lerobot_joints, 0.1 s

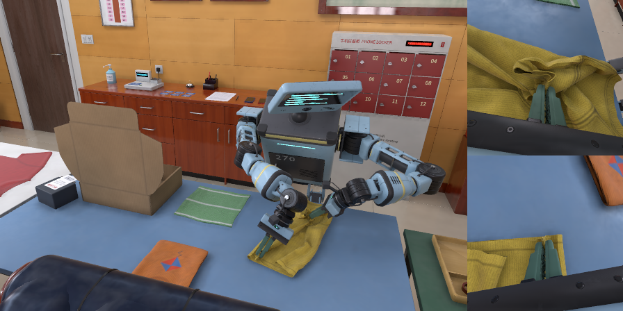R joints 128 -11 -104 41 67 -86 59, 710 -20 786, 42 -40 -82, -14 -92 37, 4. L joints 113 58 -82 118 114 -58 -50, 445 124 800, -11 -69 -71, -99 17 -1, 4. Torso joints 257. Base. Camera 1572 163 1536, -87 -28 -41, -32 95 1
{"right_j1.pos": 127.7, "right_j2.pos": -11.3, "right_j3.pos": -104.2, "right_j4.pos": 41.3, "right_j5.pos": 66.7, "right_j6.pos": -85.9, "right_j7.pos": 58.5, "right_grip.pos": 3, "left_j1.pos": 112.9, "left_j2.pos": 57.7, "left_j3.pos": -82.1, "left_j4.pos": 117.9, "left_j5.pos": 114.2, "left_j6.pos": -57.8, "left_j7.pos": -49.7, "left_grip.pos": 4, "t1.pos": 256.7, "forward.pos": 0.0, "left.pos": 0.0, "turn_left.pos": 0.0}

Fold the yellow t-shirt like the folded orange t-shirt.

{"right_j1.pos": 127.7, "right_j2.pos": -11.3, "right_j3.pos": -104.2, "right_j4.pos": 41.3, "right_j5.pos": 66.7, "right_j6.pos": -85.9, "right_j7.pos": 58.5, "right_grip.pos": 18, "left_j1.pos": 112.6, "left_j2.pos": 57.7, "left_j3.pos": -82.2, "left_j4.pos": 117.8, "left_j5.pos": 114.0, "left_j6.pos": -57.6, "left_j7.pos": -49.9, "left_grip.pos": 27, "t1.pos": 256.7, "forward.pos": 0.1, "left.pos": 0.0, "turn_left.pos": 0.0}
